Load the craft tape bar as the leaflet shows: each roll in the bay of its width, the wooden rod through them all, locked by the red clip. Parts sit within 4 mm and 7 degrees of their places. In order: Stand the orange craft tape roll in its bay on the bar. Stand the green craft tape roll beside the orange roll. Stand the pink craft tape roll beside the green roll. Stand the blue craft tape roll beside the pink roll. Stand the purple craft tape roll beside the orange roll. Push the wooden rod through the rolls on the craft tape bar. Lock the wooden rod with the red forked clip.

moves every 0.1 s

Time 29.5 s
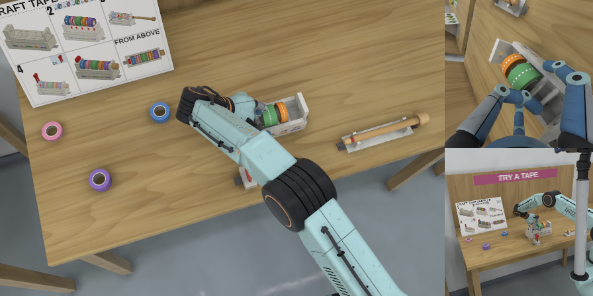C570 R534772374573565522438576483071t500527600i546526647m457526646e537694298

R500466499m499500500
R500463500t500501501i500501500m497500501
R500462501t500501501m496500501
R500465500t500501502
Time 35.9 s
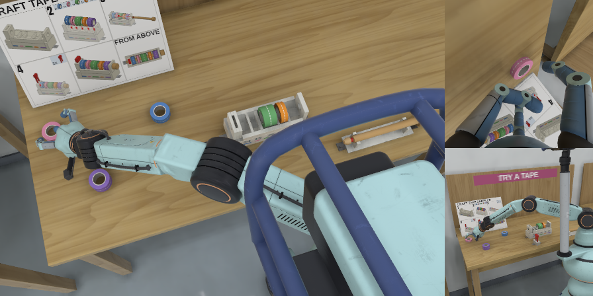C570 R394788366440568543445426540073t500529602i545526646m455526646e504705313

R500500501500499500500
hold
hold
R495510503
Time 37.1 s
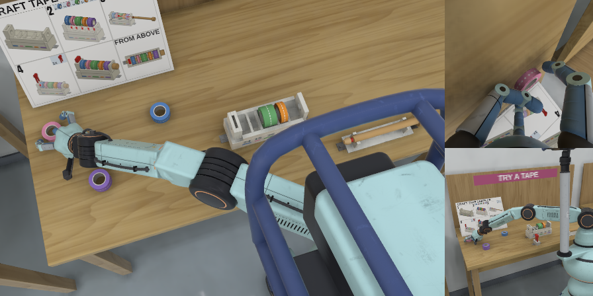C570 R390797369440568542445427539073t500529602i545526646m455526646e502720313

Rt500499498i485491500m515491500
Rt500498498i485491500m515491500
Rt500498500i489494500m511494500
Rt500498503i491495500m509495500
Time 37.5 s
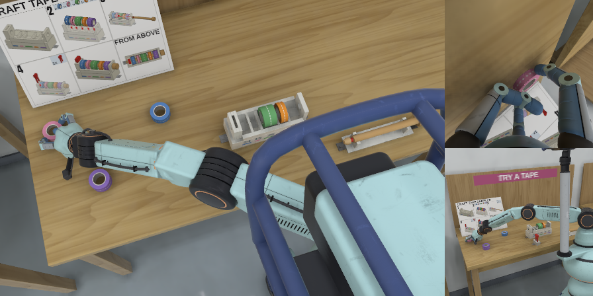C570 R390797369440568542445427539054t500527600i534519647m466519647e502720313

Rt500499506i487494499m514493499
Rt500500503m515493498
Rt500501501
Rt500501499m514495498
hold
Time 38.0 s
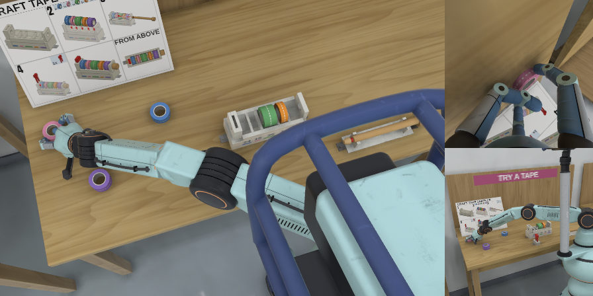C570 R390797369440567543445426539052t500528604i533517648m467517648e502720313

hold
R505488499502500498500
R512474499505500495500
R521468499509501492500
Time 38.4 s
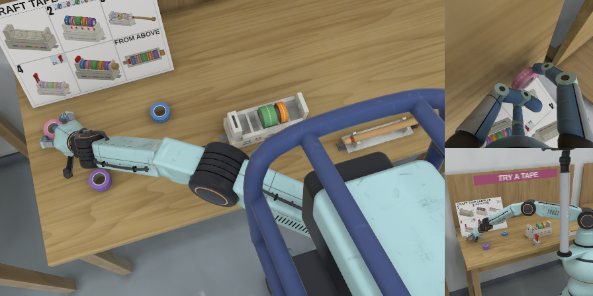C570 R393790369443568546442427535051t500528603i534515649m468515649e503712313

R530473499511501488500
R533476499512501486500
R534477499512501485500
R535478500511501484500
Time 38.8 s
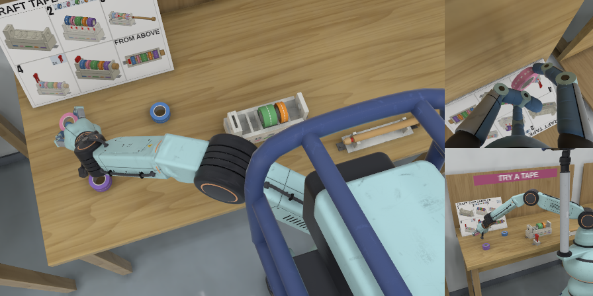C570 R408779369457569559428435524051t500528603i534515649m468514649e506693310

R536480500510501484500
R537482499509501483500
R538483499507501482500
R538485500506501482500
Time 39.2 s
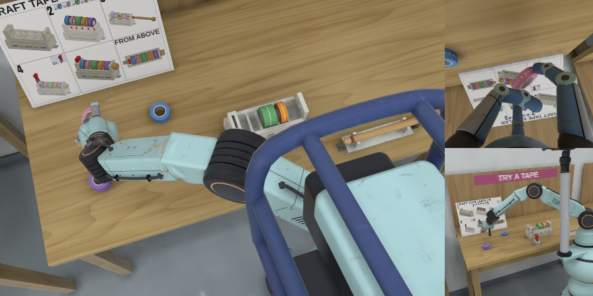C570 R424772369474569567414452517051t500528603i534515649m468514649e510681307

R538485500505501481500
R538487500504501481500
R539488500503501481500
R539488500501501480500
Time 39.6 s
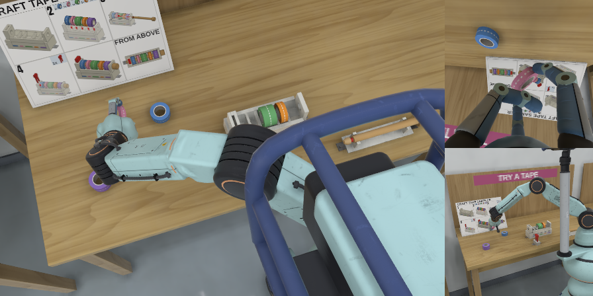C570 R442766369494570571404476515051t500528603i534515649m468514649e514673306

R538489500500501481500
R539490501498501481500
R539491501497501481500
R539491501496501481500
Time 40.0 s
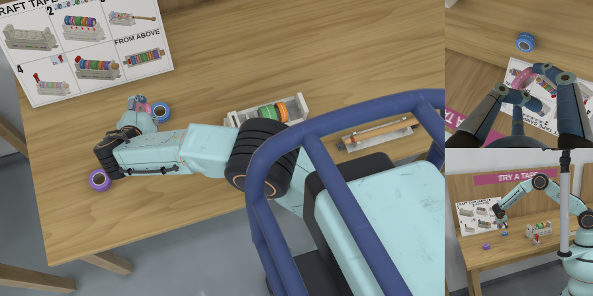C570 R459762369513571569401503516051t500528603i534515649m468514649e519667306

R539492501495500481500
R539492501493500481500
R539492502492501482500
R540492502491501483500
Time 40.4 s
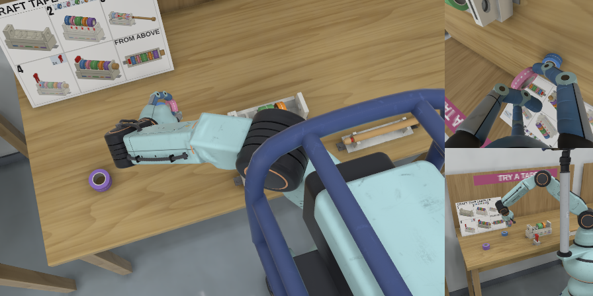C570 R476758369532572562406530514051t500528603i534515649m468514649e523663308

R540493502490501484500
R540493503489500485500
R539494503488500485500
R540495503487500486500
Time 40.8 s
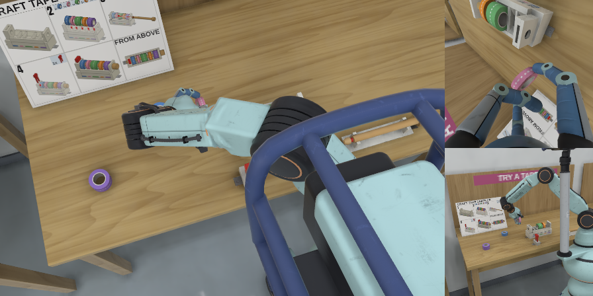C570 R494755370548572550415552506051t500528603i534515649m468514649e529659311

R540496503486500487500
R541497504485500488500
R540498504484500490500
R541499504483500491500
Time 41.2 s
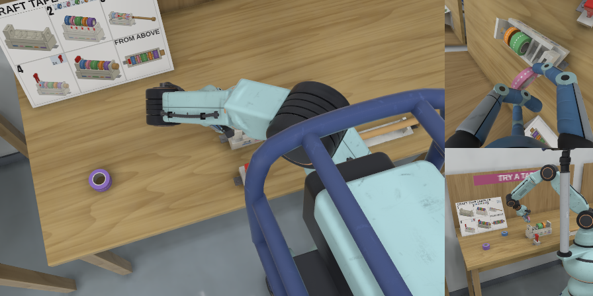C570 R512754371559574533424564492051t500528603i534515649m468514649e535656315

R540501504484500492500
R534507504487500494500
R525510503490500496500
R514508501
